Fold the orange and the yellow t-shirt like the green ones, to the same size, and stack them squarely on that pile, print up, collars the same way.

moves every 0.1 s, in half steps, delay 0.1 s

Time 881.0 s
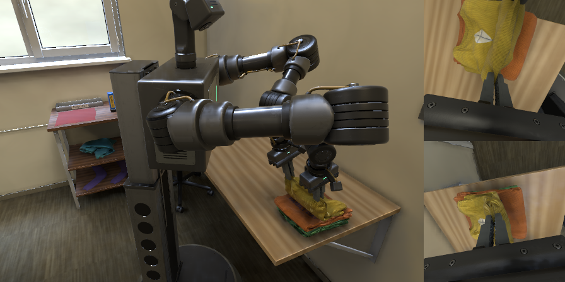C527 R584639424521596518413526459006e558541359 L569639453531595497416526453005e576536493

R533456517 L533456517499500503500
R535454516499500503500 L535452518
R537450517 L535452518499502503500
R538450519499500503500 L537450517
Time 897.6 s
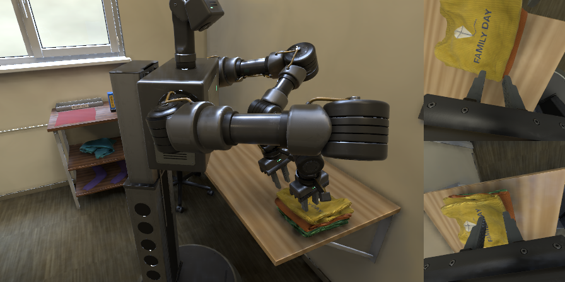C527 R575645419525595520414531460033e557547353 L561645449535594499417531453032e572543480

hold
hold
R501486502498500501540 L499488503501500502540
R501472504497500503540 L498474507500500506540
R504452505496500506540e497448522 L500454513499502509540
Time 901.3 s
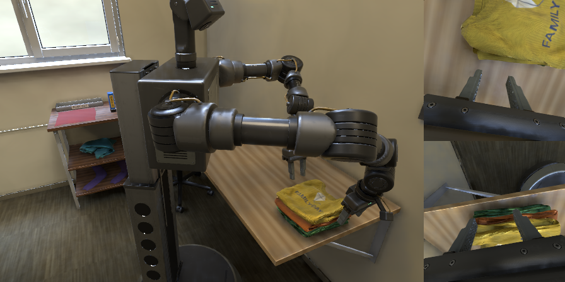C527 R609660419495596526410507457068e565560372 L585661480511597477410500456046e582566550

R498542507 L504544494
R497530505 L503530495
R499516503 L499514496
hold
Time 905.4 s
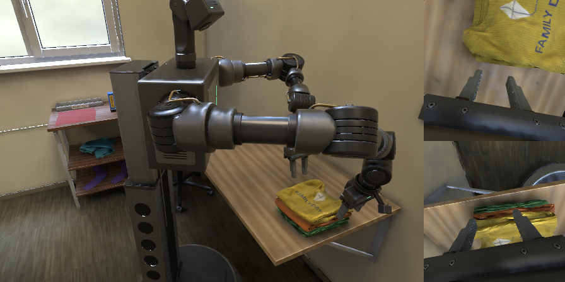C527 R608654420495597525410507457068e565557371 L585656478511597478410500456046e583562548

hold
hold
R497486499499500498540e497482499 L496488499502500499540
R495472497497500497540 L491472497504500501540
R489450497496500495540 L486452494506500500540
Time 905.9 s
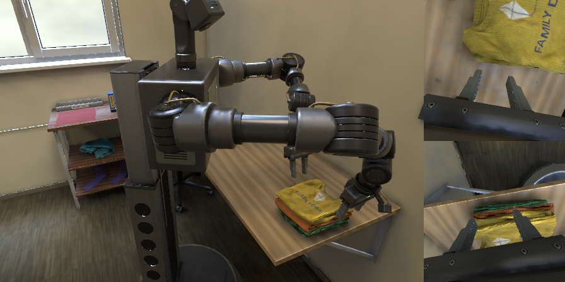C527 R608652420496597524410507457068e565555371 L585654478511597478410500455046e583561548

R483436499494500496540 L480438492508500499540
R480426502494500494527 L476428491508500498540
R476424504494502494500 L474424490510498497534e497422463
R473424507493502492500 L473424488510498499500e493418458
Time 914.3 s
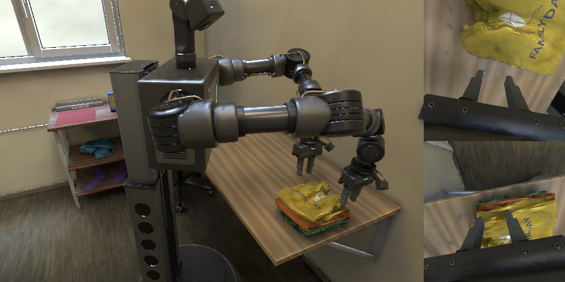C527 R610649428493600506411496455040e568554391 L588651474498599489410493457040e585555536

R500500500
hold
hold
R496486499500500500540 L496486499501500497540
R491468497501502497540 L489470499501498496540
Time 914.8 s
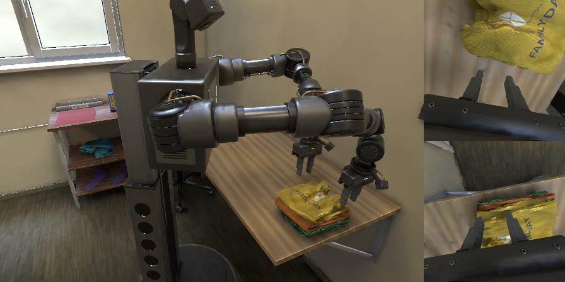C527 R610648428493600506411497455040e568554390 L587650474498599489410493457040e585554536

R481444493502502493540 L482446495502498493540
R474430492503500491540 L475430493503498491540
R468422493503500489540 L471420488503500491540
R467422494503500489534 L470422486503500491536e486432477
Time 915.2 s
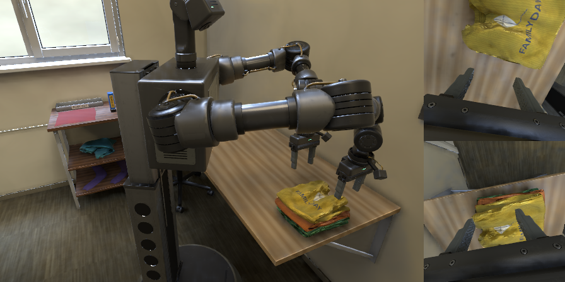C527 R606637427498600508410502456083e566547383 L584639473503599490410499456082e584547536

R464424499501500491500 L469422483503500491500e483426474
R459428503501500491500e474442466 L470424478503498491500
R454430508501502491500 L471424476503498491500
R453434511501502491500 L471428474503500491500
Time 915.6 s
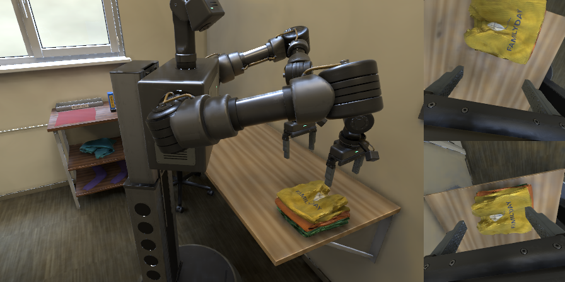C527 R598622427506599509411510456110e561536373 L578623469510599493411506455110e581533531

R461446510500500494500 L476442476502500493500
R471464509501500496500 L484460482
R487482504499500498500 L493480492
L501494497500500500500
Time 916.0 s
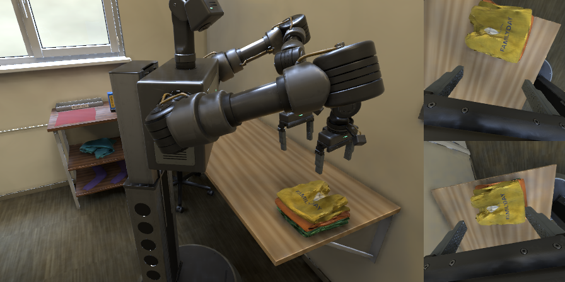C527 R591612429511599509411514457110e557527370 L573612465515599494411510455110e577523525

hold
L500502500
R498500501
R501506502501500502460 L502506499498500501460
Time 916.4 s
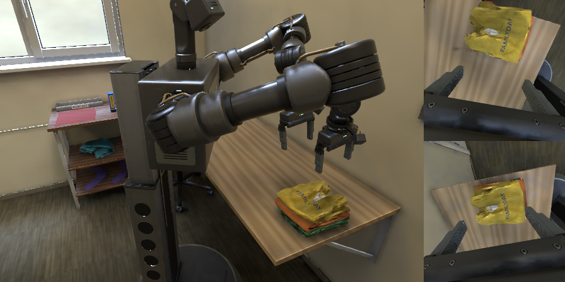C527 R591612429511599509411514457110e557527370 L573612465515599494411510455110e576522524

R506518506503500503460 L510518499496500501460
R513536513507498508460 L522536497492500501460
R519552519508498512460 L532552494490502501460
R524564524509498514461 L538562494486502502460
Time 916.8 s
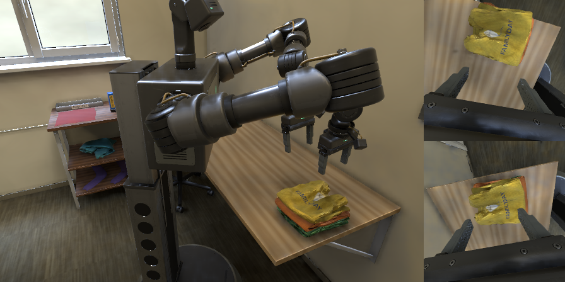C527 R592617431507599512411512457077e559530370 L576617464514598490411508455084e578526526

R526572527512498517500 L542570493482502504468
R526574527514498518500 L544574492480502502500e519576546
R525570526514500518500 L541570491480502502500
R524564524512498517500 L539566492482502502500
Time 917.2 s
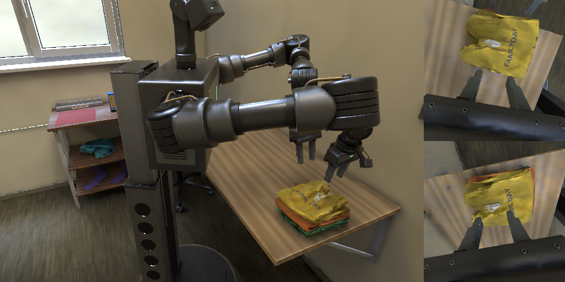C527 R598633437493597521410503456045e565546377 L586633462511597476410500456045e583544535

R523560524509498516500 L537560492484502503500
R523556524507498515500 L538556494486502502500
R522554522506498513500 L538554494488504502500
R521548520506496511500 L534550493490504501500
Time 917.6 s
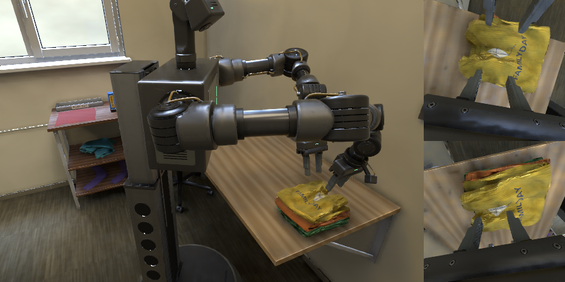C527 R603643441482595526411496455045e567554385 L593644461509594468410494457045e584554540

R516544516506496513500 L527544491490502501500
R509540510503498510500 L517540493492500502500
R504536505502500506500 L508536498
R501530502 L500530500
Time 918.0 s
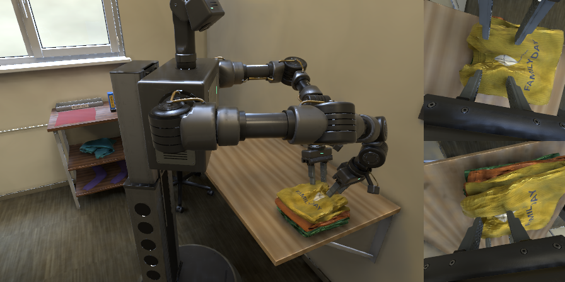C527 R606653444474592529412490453045e568565398 L598654460507592463409490459045e584565542

R499526498 L498524501
R499518498 L498518501
R500514500 L500514500
R501510497 L499508503
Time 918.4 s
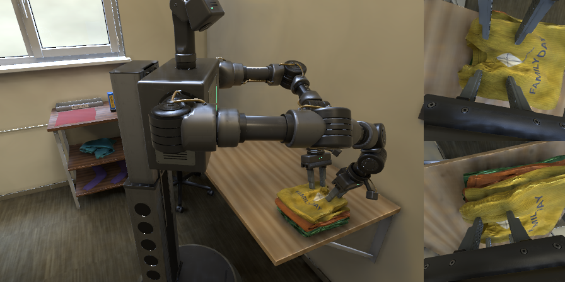C527 R605658444474592529412490453045e568568400 L598658460507592463409490459045e584568542

R503506495 L497504503
R505502490 L497502505
R505502488 L496502506
R505502488 L496502506
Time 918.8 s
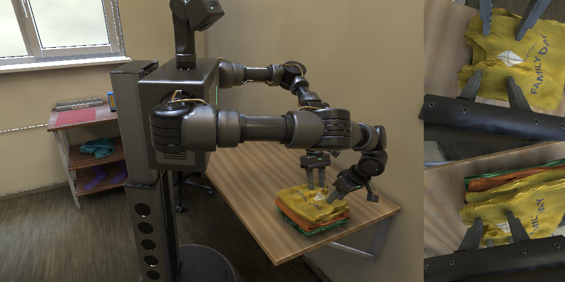C527 R606658442474592529412490453045e568569400 L597659461507592463409490459045e584569543

R505502490 L496502506
R504502492 L497502505
R504502492 L497500505
R504500492
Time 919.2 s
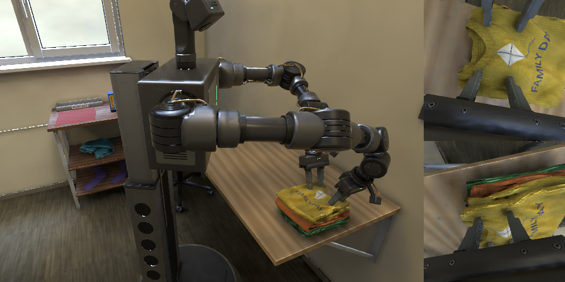C527 R607659441474592529412490453045e568569400 L596659462507592462409490459045e584569544

R504500492 L499500504
R502498493 L499498504
R501494496 L497494505
R501486496 L499486503
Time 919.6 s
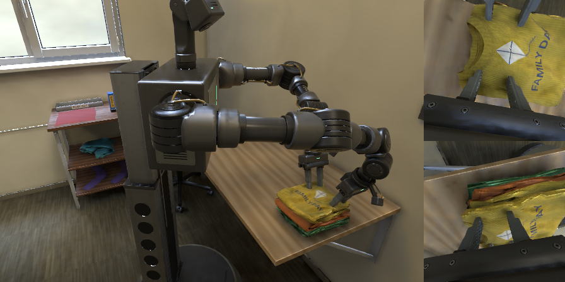C527 R608659439474592529412490453045e568569400 L596659463507592462409490459045e583569545

R501476496497500499500 L499478503
R501470497e501486497 L498472501503502501500e502472499
R501470497e500472494 L497468503e503468497
R499476498 L498476501
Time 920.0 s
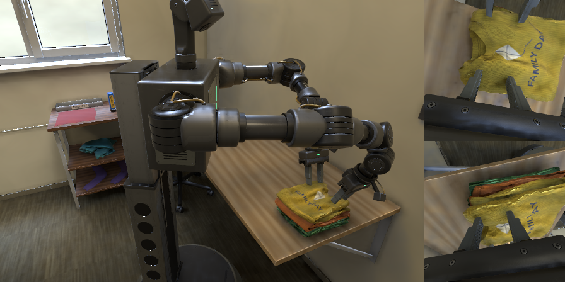C527 R608654439475593528412490453045e568566398 L596654463506593463409490460045e583566545

R499486498 L500486500
hold
hold
hold
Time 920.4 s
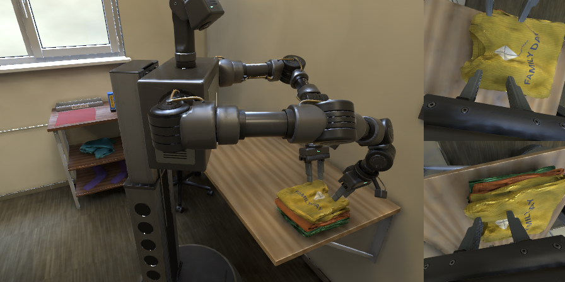C527 R608652438475593528412490453045e568563397 L596652463506593463409490460045e584563545

hold
R495486497496500495540 L492486502504498499540
R491468492495500491540 L485470505508498498540
R483442487493502485540 L472446505511498496540
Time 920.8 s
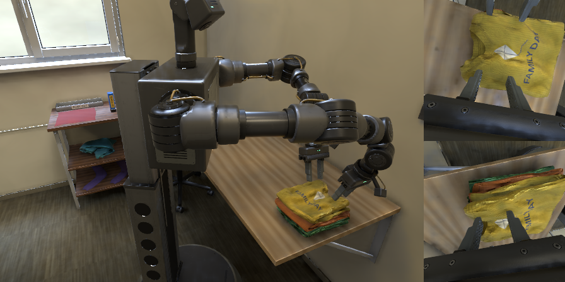C527 R608650438477594526412491453045e568562396 L595650464507593465409491459046e584562545

R475426483491504480540 L464428505516496497540
R470416480488504476540 L458418505518496496540
R469418481489504478536 L455418504520496496529
R467420481489504480500e476428451 L455418504520498496500e487410452
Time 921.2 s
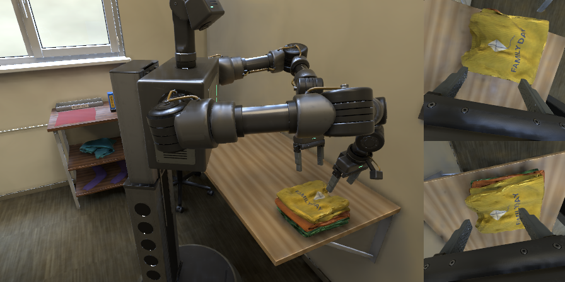C527 R603635434491598520410501456096e566550381 L588636465510596475410498456103e584550541

R464420480490502482500 L454420502518498496500e482408449
R458422482488500483500 L451420499518498496500
R457426484488500483500 L451424497518498496500
R465442488491502486500 L460440498516498497500
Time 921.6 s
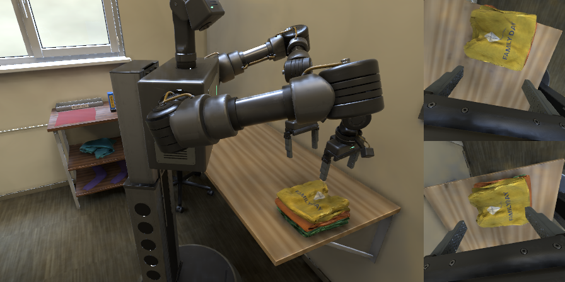C527 R595619431505599513411510457110e561535372 L578619465514598487411507455110e580532531

R475460489493502492500 L472460498510498499500
R488480495497500497500 L487480500506500500500
L496494501
hold
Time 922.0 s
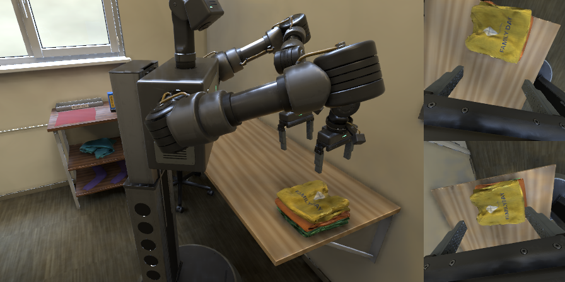C527 R591612429511599509411514457110e557527369 L573612465515599494411511455110e577522524

hold
hold
hold
hold
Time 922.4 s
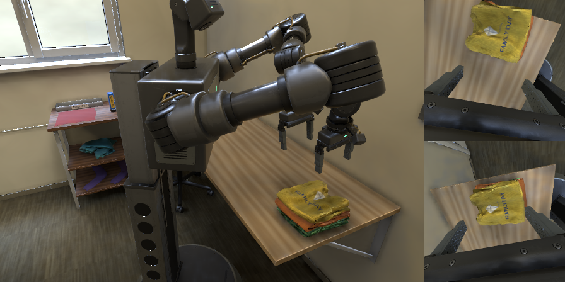C527 R591612429511599509411514457110e557527369 L573612465515599494411511455110e576522524

hold
hold
hold
hold
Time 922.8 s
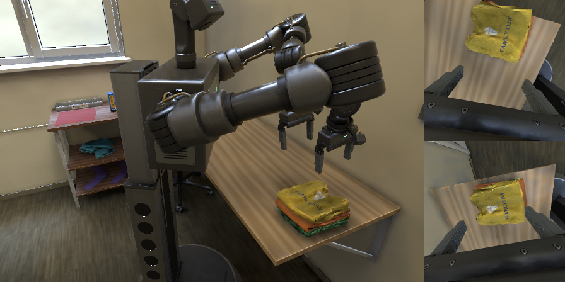C527 R591612429511599509411514457110e557527369 L573612465515599494411511455110e576522524

hold
hold
hold
hold
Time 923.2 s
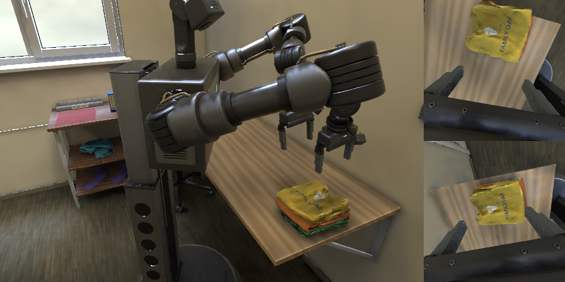C527 R591612429511599509411514457110e557527369 L573612465515599494411511455110e576522524

done
